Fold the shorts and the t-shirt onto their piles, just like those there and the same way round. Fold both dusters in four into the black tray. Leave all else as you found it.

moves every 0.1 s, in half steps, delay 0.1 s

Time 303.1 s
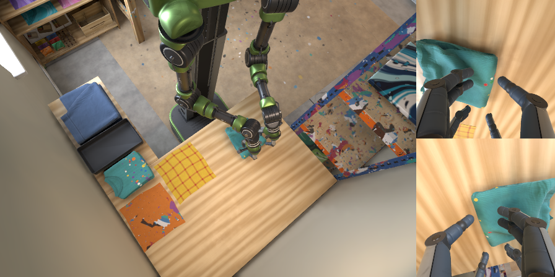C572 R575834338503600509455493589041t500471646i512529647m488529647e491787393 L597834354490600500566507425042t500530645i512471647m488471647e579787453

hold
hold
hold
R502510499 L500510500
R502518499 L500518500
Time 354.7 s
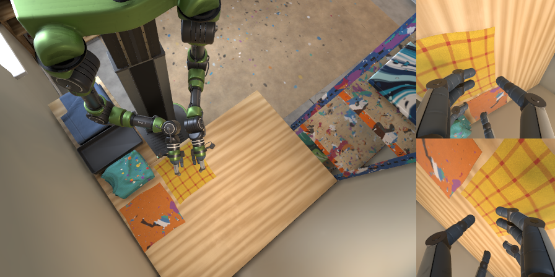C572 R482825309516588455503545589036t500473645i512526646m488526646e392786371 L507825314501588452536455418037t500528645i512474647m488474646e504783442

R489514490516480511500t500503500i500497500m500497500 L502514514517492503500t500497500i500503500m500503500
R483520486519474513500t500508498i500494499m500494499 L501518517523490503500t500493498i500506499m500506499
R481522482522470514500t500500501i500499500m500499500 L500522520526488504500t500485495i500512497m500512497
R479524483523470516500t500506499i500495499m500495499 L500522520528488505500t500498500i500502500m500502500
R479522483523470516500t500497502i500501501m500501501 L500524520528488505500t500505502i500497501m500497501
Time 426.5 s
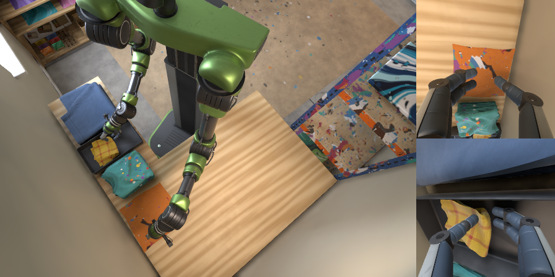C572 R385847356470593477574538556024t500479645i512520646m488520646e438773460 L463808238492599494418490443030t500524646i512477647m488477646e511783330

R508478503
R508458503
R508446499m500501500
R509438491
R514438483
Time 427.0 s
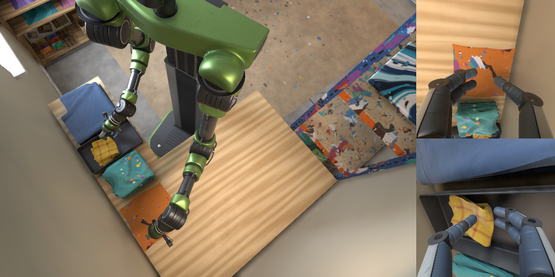C572 R386839356470593477574538556030t500476645i512523647m488523647e437772462 L463807238492599494418490443030t500524646i512477647m488477646e511783330

R516440473
R520444467
R522448462
R522452457
R524456452
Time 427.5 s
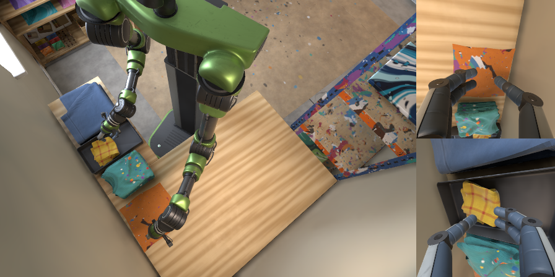C572 R389827349470593477574538556030t500476645i512523647m488523647e431773460 L463808238492599494418490443030t500524646i512477647m488477646e511783330

R525462449
R528466446
R529470443
R529472443
R528476446
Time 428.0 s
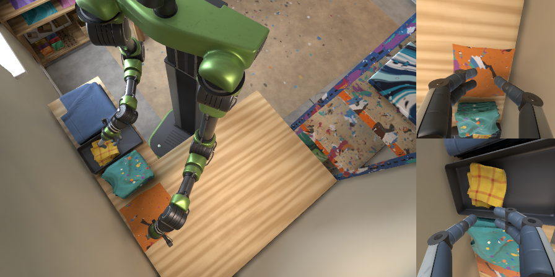C572 R394819338470593477574538556030t500476645i512523647m488523647e425779450 L463807238492599494418490443030t500524646i512477647m488477646e511783330

R524480452
R520484462
hold
R507496492
hold
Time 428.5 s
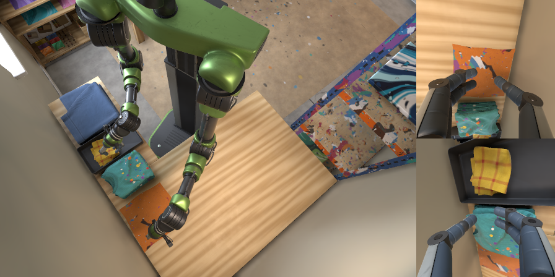C572 R398815329470593477574538556030t500476645i512523647m488523647e423783440 L463808238492599494418490443030t500524646i512477647m488477646e511783330

hold
hold
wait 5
R493506508503500497500
R480510513504500494500
R462516523507500490500
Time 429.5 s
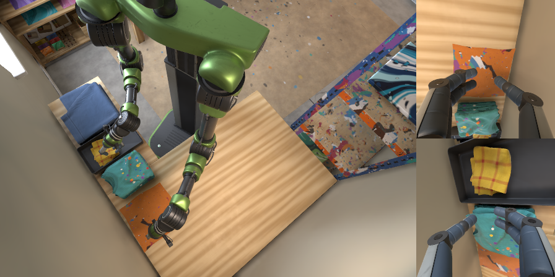C572 R398815329471593478574537556030t500476645i512523647m488523647e423783439 L463807238492599494418490443030t500524646i512477647m488477646e511783330

R450520531510500487500
R443522534511500486500
R441526535512500484500
R440530533512500484500
R442534532513500481500
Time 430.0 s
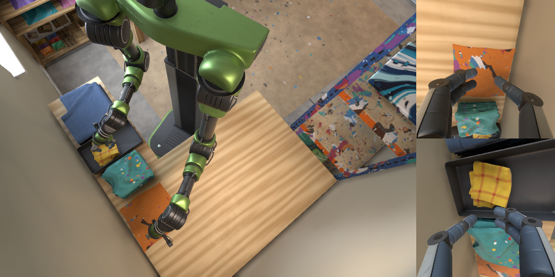C572 R387820335480597485577525559030t500476645i512523647m488523647e430782440 L463807238492599494418490443030t500524646i512477647m488477646e511783330

R444538532512500484500
R446540531513500485500
R450546529511500486500
R454550525511500486500
R467558519510500487500
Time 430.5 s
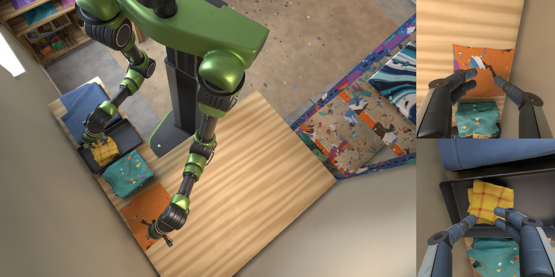C572 R376828342492600494579510560030t500476645i512523647m488523647e436783434 L463808238492599494418490443030t500524646i512477647m488477646e511783330

R479566512509500490500
R491572509507500492500
R495572504
R500562504503500497500
R499548503
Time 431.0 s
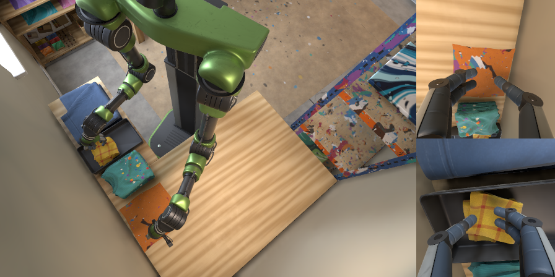C572 R372842344499600500580501561030t500476645i512523647m488523647e436785429 L463808238492599494418490443030t500524646i512477647m488477646e511783330

R501530502
hold
hold
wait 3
R501502502
R501504502
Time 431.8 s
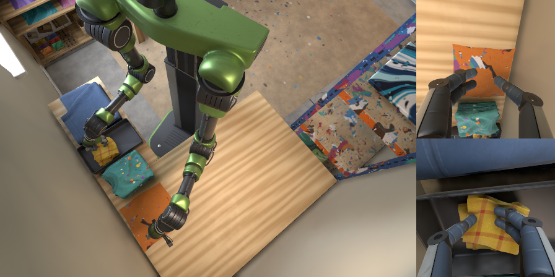C572 R372846344500600500580500561030t500476645i512523646m488523647e436785428 L463808238492599494418490443030t500524646i512477647m488477646e511783330

R501506502
hold
R501506502
hold
R502506504
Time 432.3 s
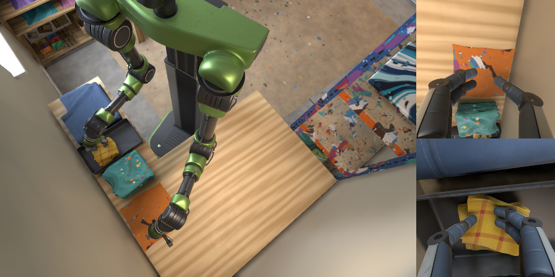C572 R372847344500600500580500561030t500476645i512523646m488523647e436785428 L463807238492599494418490443030t500524646i512477647m488477646e511783330

R502506504
R502506504
R501506502
R501506502
R501508502
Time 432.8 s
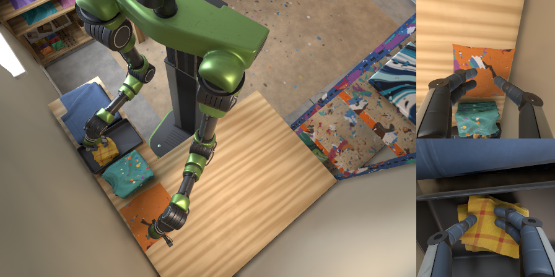C572 R372848344500600500580500561030t500476645i512522646m488523647e436785428 L463807238492599494418490443030t500524646i512477647m488477646e511783330

Ri500501500
R501500502i500501501
Rt500500501
Ri500502501
hold
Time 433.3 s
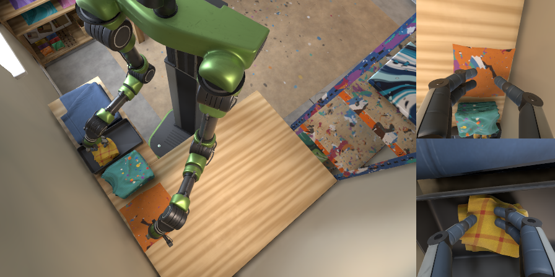C572 R372848344500600500580500561029t500476645i512523647m488523646e436785428 L463808238492599494418490443030t500524646i512477647m488477646e511783330

hold
Rt500499500
hold
R502502504i500501500
R502500504
R503498501
R503498497
R504500494
R505500491
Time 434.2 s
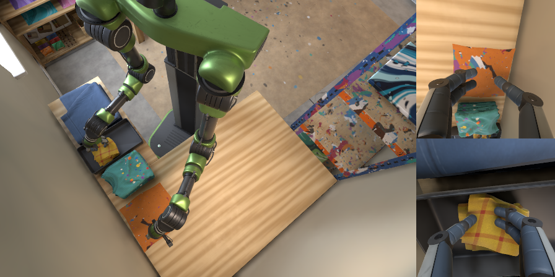C572 R372847343500600500580500561030t500476646i512523647m488523646e436785428 L463807238492599494418490443030t500524646i512477647m488477646e511783330

R505502491i500499500
R505500491
R506502493
R506502493
R506502493
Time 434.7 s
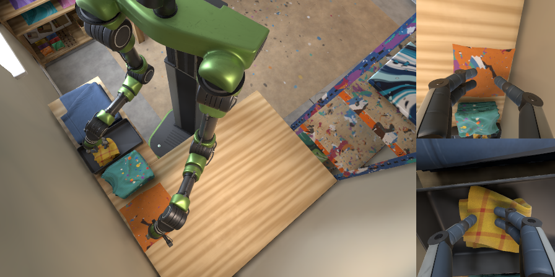C572 R373847341500600500580500561030t500476646i512523647m488523646e434785427 L463807238492599494418490443030t500524646i512477647m488477646e511783330

R506500493
R506500493
hold
hold
hold
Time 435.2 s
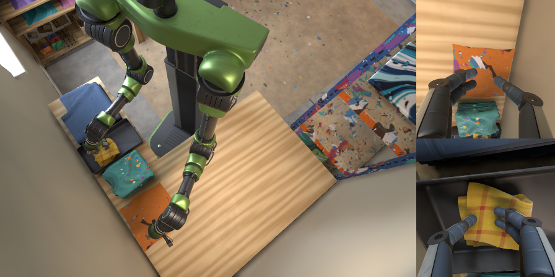C572 R374847339500600500580500561030t500476646i512523647m488523646e434785426 L463808238492599494418490443030t500524646i512477647m488477646e511783330

R502502499
R503502497
R504502494
R505500491500502500500
R506500489
R506500489
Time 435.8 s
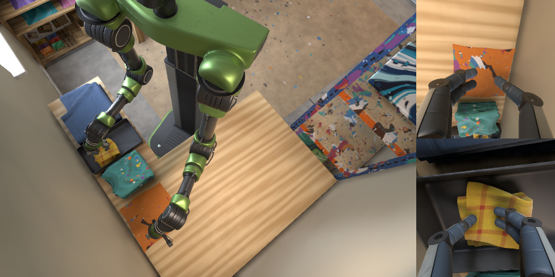C572 R374847338500600500580500560030t500476646i512523647m488523646e433785426 L463807238492599494418490443030t500524646i512477647m488477646e511783330

R505498491
R505496496
R504492498
R504490500
R503488501
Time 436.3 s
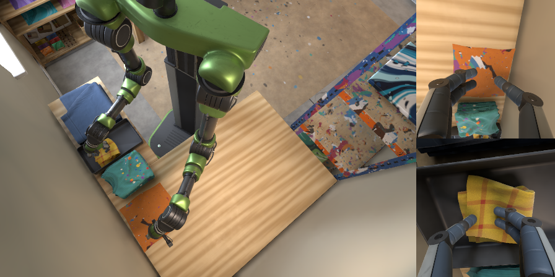C572 R375846336500600500580500560030t500476646i512523647m488523646e432786425 L463808238492599494418490443030t500524646i512477647m488477646e511783330

R503488501
R501488502
R502488504
R502490504
R502492504
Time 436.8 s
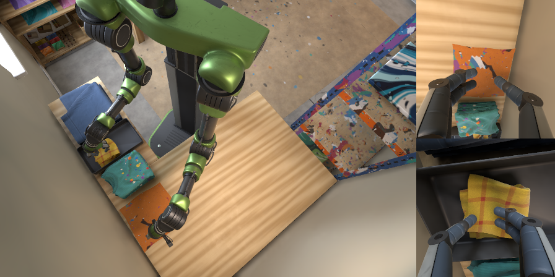C572 R375844336500600500580500560030t500476646i512523647m488523646e432786425 L463808238492599494418490443030t500524646i512477647m488477646e511783330

hold
hold
hold
R503490503498500501500
R506476504496500502500
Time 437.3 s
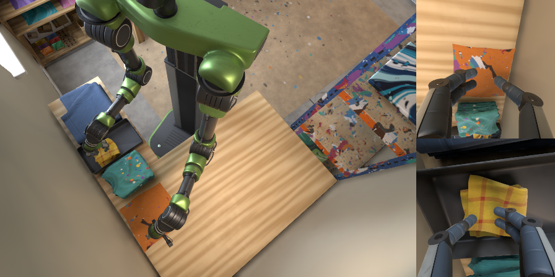C572 R375842336500600500580500560030t500476646i512523647m488523646e432786425 L463808238492599494418490443030t500524646i512477647m488477646e511783330

R511456506495498504500
R517442508494498507500
R520434506494498507500
R524434505494500507500
R528436499494500507500
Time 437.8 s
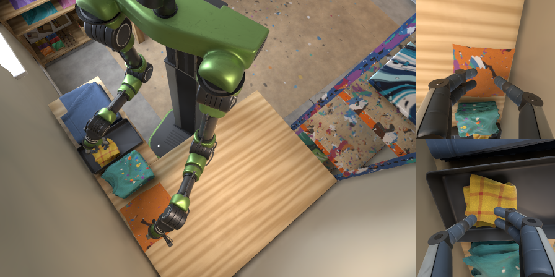C572 R378832337496600497579505561030t500476646i512523647m488523646e433785429 L463807238492599494418490443030t500524646i512477647m488477646e511783330

R531438495494500507500
R530448493
R524462496497500503500
R516478497
hold
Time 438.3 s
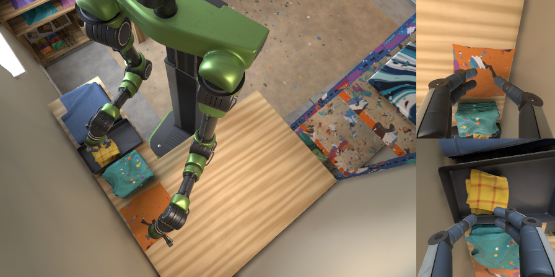C572 R383821335492599493579510560030t500476646i512523647m488523646e432784431 L463808238492599494418490443030t500524646i512477647m488477646e511783330

hold
hold
R496512502501500497500
R492524501503500497500
R486540502505502496500
R481550502506502495500
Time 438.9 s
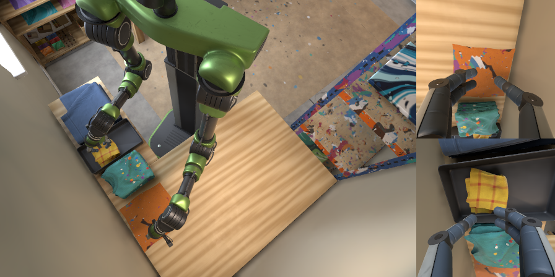C572 R383821335493600494579509560030t500476646i512523647m488523646e432785431 L463807238492599494418490443030t500524646i512477647m488477646e511783330

R481558502506500493500
R483562501506500493500
R487564501504500494500
R490564502
R493564503503500497500
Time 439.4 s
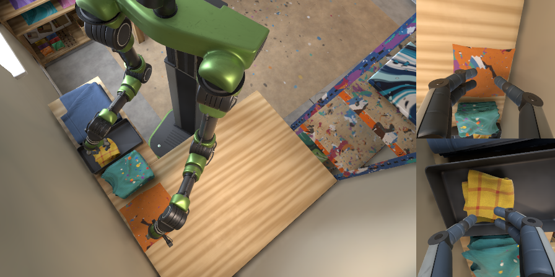C572 R380833335498600498580503560030t500476646i512523647m488523646e432785427 L463808238492599494418490443030t500524646i512477647m488477646e511783330

R495562502
R496554502501500497500
R499544503
R499526503
R502514504500500500500
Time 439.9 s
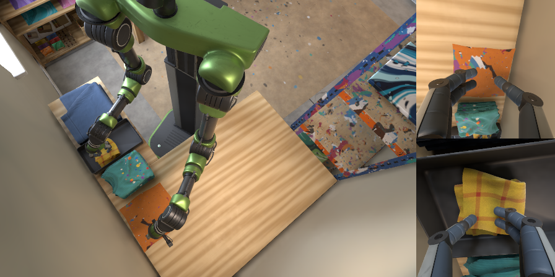C572 R378845335500600500580500560030t500476646i512523647m488523646e432785426 L463808238492599494418490443030t500524646i512477647m488477646e511783330

hold
hold
R501500502
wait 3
R500500500
hold
hold
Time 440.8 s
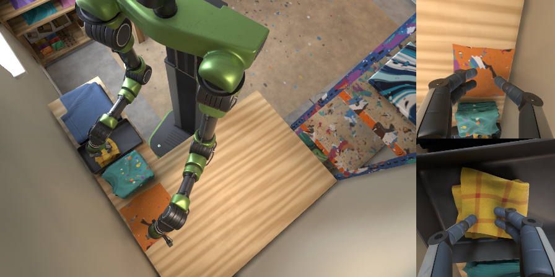C572 R378846335500600500580500560030t500476646i512523647m488523646e432785426 L463808238492599494418490443030t500524646i512477647m488477646e511783330

hold
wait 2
R502504504
R501506502
hold
R501506502
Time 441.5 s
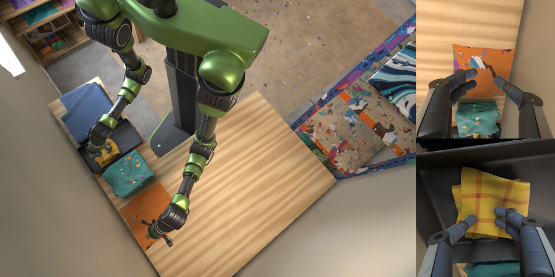C572 R378846335500600500580500560030t500476646i512523647m488523646e432786426 L463807238492599494418490443030t500524646i512477647m488477646e511783330

hold
R502506504
R502506504
R501506502
R501506502
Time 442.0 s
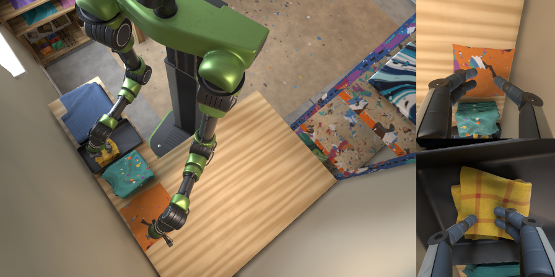C572 R378847335500600500580500560030t500476646i512523647m488523646e432786426 L463808238492599494418490443030t500524646i512477647m488477646e511783330

R501506502
R501506502
R501506502
R501506502
R502508504
R501500502
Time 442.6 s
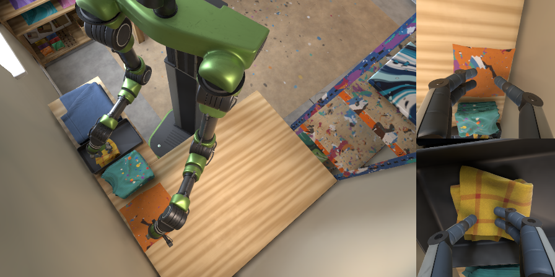C572 R378848335500600500580500560030t500476646i512523647m488523646e432786425 L463807238492599494418490443030t500524646i512477647m488477646e511783330

Ri500501500
hold
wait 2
R502502504t500501500
hold
hold
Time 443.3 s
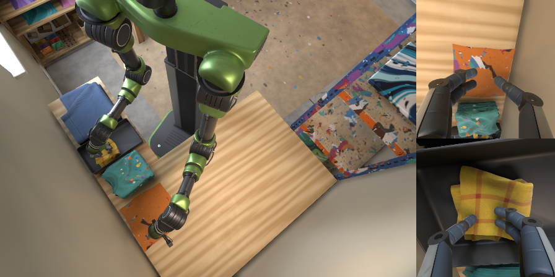C572 R378848335500600500580500560030t500476646i512523647m488523646e431786425 L463807238492599494418490443030t500524646i512477647m488477646e511783330

hold
R504502505
R509504509
R512504512t500500499
R515504513
R516504512
R516504512t500499500
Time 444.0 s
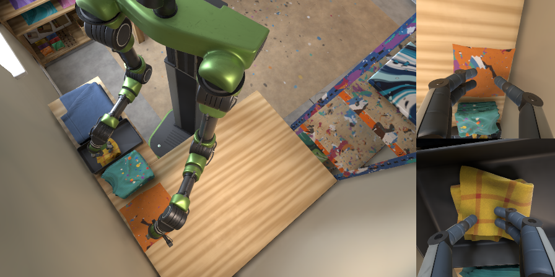C572 R380848336500600500580500560029t500476645i512523647m488523646e432785427 L463807238492599494418490443030t500524646i512477647m488477646e511783330

R515504513
R515502515
R515504515
R517504514
R515504513t500502500i500498500m500498500
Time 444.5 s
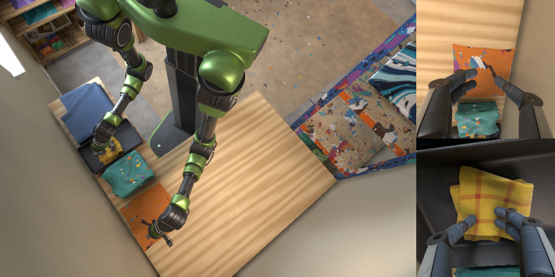C572 R383848339500600500580500560030t500476645i512523646m488523646e433785430 L463808238492599494418490443030t500524646i512477647m488477646e511783330

R515504513t500505499i500495499m500496499
R511504510t500506499i500495499m500495499
hold
Rt500502500i500499500m500499500
hold
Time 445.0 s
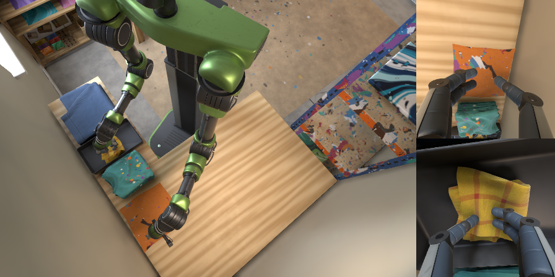C572 R385848341500600500580500560021t500480644i512518645m488518645e434784433 L463808238492599494418490443030t500524646i512477647m488477646e511783330

Rt500499501
Ri500501501m500501501
R503502503t500498501
R508502507
R515504513t500499500
R518504516
R521504517
R521504517
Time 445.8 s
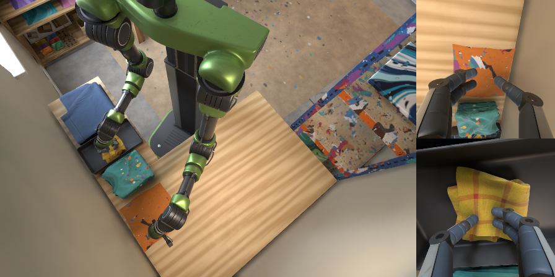C572 R387848342500600500580500560022t500479645i512518646m488518646e434784435 L463808238492599494418490443030t500524646i512477647m488477646e511783330

R521504517
R519504518
R519504518
R521504517
R521504517
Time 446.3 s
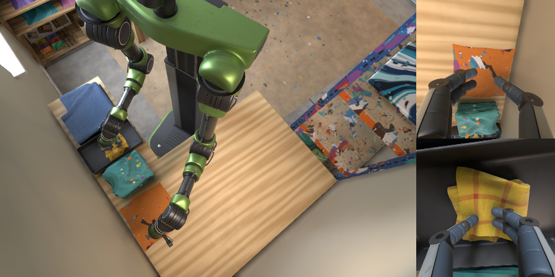C572 R391848345500600500580500560022t500479645i512518646m488518646e434782439 L463808238492599494418490443030t500524646i512477647m488477646e511783330

R521504517
R519502518
R521504517
R521504517
R521504517
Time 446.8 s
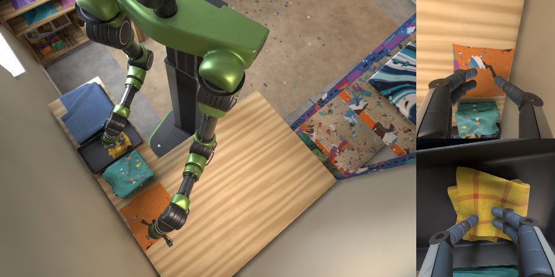C572 R395848348500600500580500560022t500479645i512518646m488518646e434781443 L463808238492599494418490443030t500524646i512477647m488477646e511783330

R521504517
R521504517
R521504517
R520504515
R517504514
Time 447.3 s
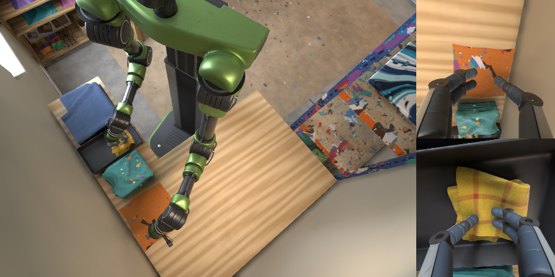C572 R399848351500600500580500560022t500479645i512518646m488518646e433780447 L463807238492599494418490443030t500524646i512477647m488477646e511783330

hold
R508504507
hold
hold
hold
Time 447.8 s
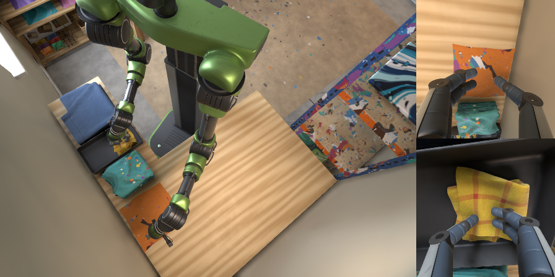C572 R401848352500600500580500560022t500479645i512518646m488518646e432779449 L463808238492599494418490443030t500524646i512477647m488477646e511783330

R501494502
R502484504
R501470502
R503460501t500497500i500505500m500505500
R502452499
R502450499m500504500
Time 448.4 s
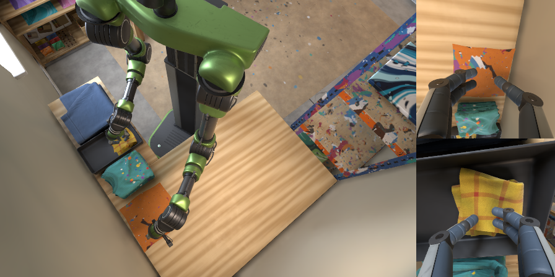C572 R401843353500600500580500560025t500478645i512520646m488520646e432779450 L463807238492599494418490443030t500524646i512477647m488477646e511783330

R501450497499500503500
R500450496
R500450496497500503500
R501450493497500503500
R502452490496500506500
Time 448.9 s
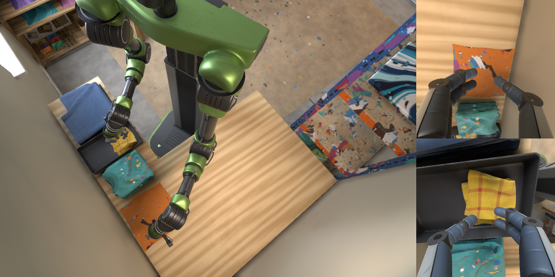C572 R400832351498600499580502560030t500476645i512523646m488523646e432779450 L463807238492599494418490443030t500524646i512477647m488477646e511783330

R503452488496500506500
R502454486494500507500
R503456483494500507500
R503464483494500507500
R502472486
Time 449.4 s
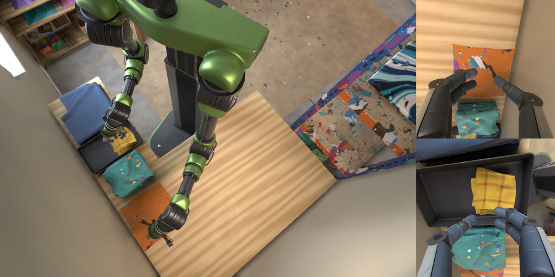C572 R400822348494600495580508560030t500476645i512523646m488523646e430779449 L463807238492599494418490443030t500524646i512477647m488477646e511783330

R503484492497500503500
hold
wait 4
R503504503
hold
hold
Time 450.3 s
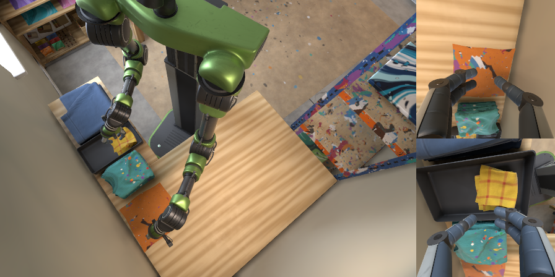C572 R400819346492599494579510560030t500476645i512523646m488523646e428780448 L463807238492599494418490443030t500524646i512477647m488477646e511783330

hold
R510500487 L501502502
R517496470 L501504502
R527492444 L501508502501500497500
R535490425 L500512500
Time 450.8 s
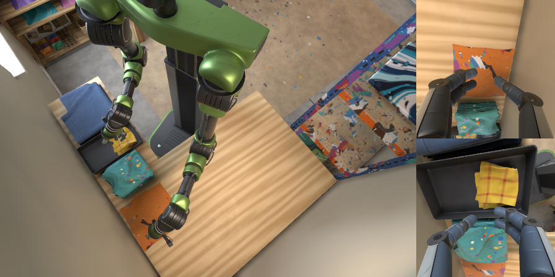C572 R402819344492599494579510560030t500476645i512523646m488523646e427781446 L463808238492599494418490443030t500524646i512477647m488477646e511783330

R539490415 L500516500503502497500
R541492411 L499518498
R543494411 L498518501
R543496411 L498516501501500497500
R546498412 L499516503
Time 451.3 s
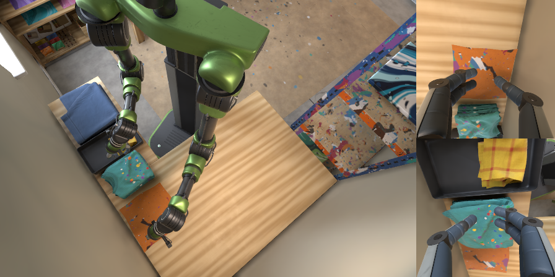C572 R410817325492599494579510560030t500476645i512523646m488523646e424786427 L462811238493600496418492444030t500524646i512477647m488477646e510783330

R546500412501500497500 L500516500
R546500412501502497500 L500518500
R546502412 L500518500
R546502412499504498500 L500518500502502499500
R547502413501504497500 L500518500
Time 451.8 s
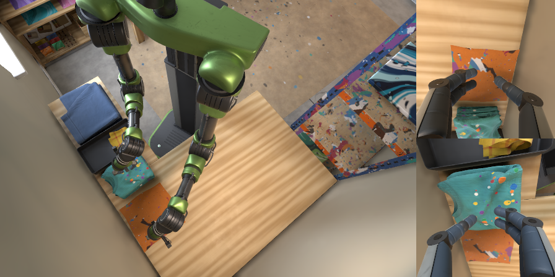C572 R419817306492600495580509559030t500476645i512523646m488523646e426786406 L462814237495600496418493444030t500524646i512477647m488477646e510783330

R545504414501504497500 L499518498
R545504414501504497500 L499520498499500498500
R545506414501504497500 L497524499
R545510414501504497500 L497530499501500497500
R542524418502502495500 L497540497503500497500
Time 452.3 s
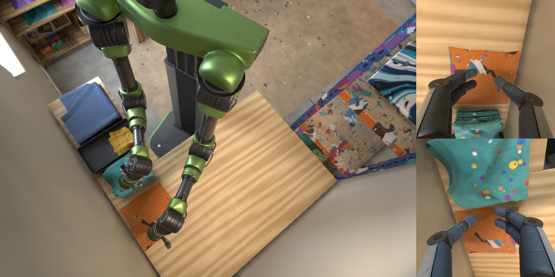C572 R428818287494600497582507557030t500476645i512523646m488523646e431783386 L462819236496600497417495444030t500524646i512477647m488477646e510783329

R537542426503502492500 L497548497505500496500
R526564447505500491500 L496558495502500495500
R518580468505500491500 L497566497502500495500
R509578485 L497560499
R503564497500500496500 L499548503501500497500
